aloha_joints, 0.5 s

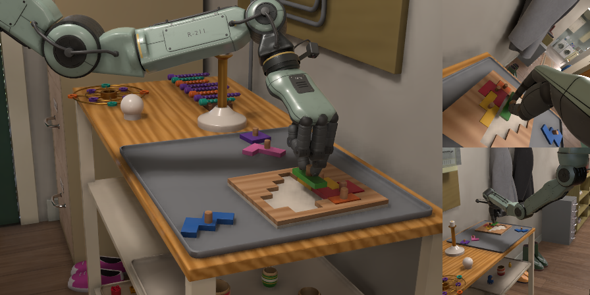R joints 34 47 57 -32 -85 59, 637 -497 72, 0 0 -100, -10 -100 0, 2, tips 20 41 148, 21 70 150, 8 53 87, -13 48 77. Torso joints 547. Camera -84 -1263 478, 54 77 -34, 82 -57 1
[0.595, 0.823, 0.998, -0.563, -1.488, 1.025, 0.01, 0.020, 0.041, 0.148, 0.021, 0.070, 0.150, 0.008, 0.053, 0.087, -0.013, 0.048, 0.077, 0.547]

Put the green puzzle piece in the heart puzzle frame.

[0.592, 0.813, 0.966, -0.566, -1.454, 1.050, 0.00, 0.020, 0.043, 0.148, 0.022, 0.068, 0.150, 0.008, 0.053, 0.087, -0.013, 0.048, 0.078, 0.547]
